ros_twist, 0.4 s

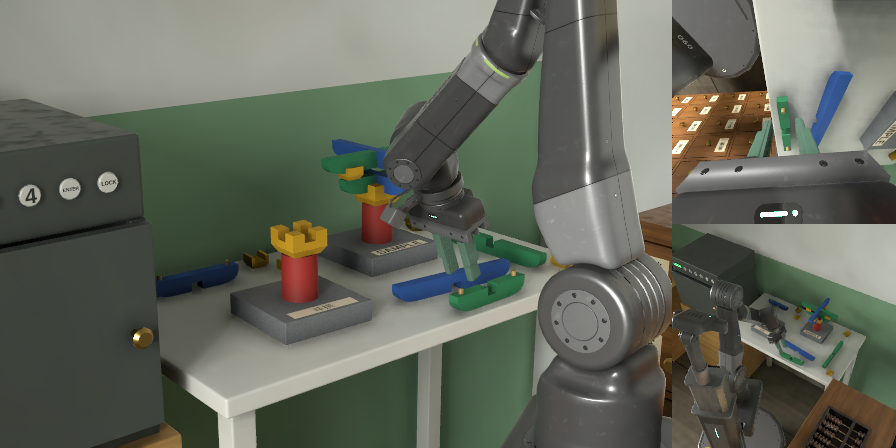R 304 -224 848, -15 -34 -93, 91 -41 0, 32. Base. Camera -103 1054 1310, 41 -87 -28, -90 -43 -1

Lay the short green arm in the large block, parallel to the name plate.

twist: {linear: {x: -0.009, y: -0.019, z: -0.058}, angular: {x: -0.02, y: 0.01, z: 0.00}}
gripper: {position: 0.032}
cmd_vel: {linear: {x: 0.000, y: 0.000}, angular: {z: 0.000}}
